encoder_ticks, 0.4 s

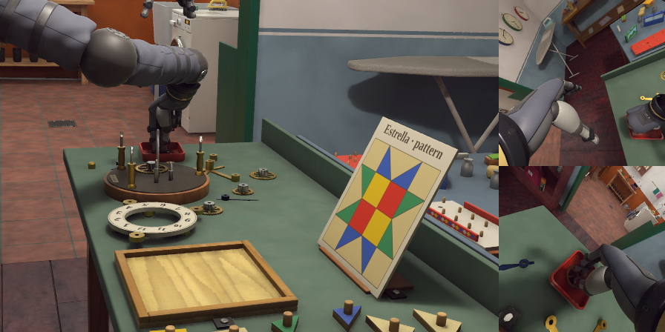R joints 62 33 -75 73 100 -59 -58, 574 -108 827, 0 2 -100, 8 100 2, 10, tips 15 34 124, 24 58 126, 6 59 125, -11 43 56, -22 42 51. L joints 84 6 -61 78 43 -98 57, 631 -25 1109, 0 0 -100, -100 0 0, 96, tips 15 12 123, 21 -106 124, 4 -106 125, -13 -107 122, -28 -104 102. Torso joints 695. Base. Camera -137 -1465 1230, 55 79 -28, 83 -56 5
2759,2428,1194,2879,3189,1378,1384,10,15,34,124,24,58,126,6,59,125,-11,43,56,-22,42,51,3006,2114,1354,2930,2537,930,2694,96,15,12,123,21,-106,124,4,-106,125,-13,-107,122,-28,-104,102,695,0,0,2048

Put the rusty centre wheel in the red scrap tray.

2755,2426,1195,2874,3188,1380,1379,0,17,48,119,22,50,123,5,52,122,-11,43,55,-22,42,51,3006,2114,1354,2930,2537,930,2694,96,15,12,123,21,-106,124,4,-106,125,-13,-107,122,-28,-104,102,695,0,0,2048
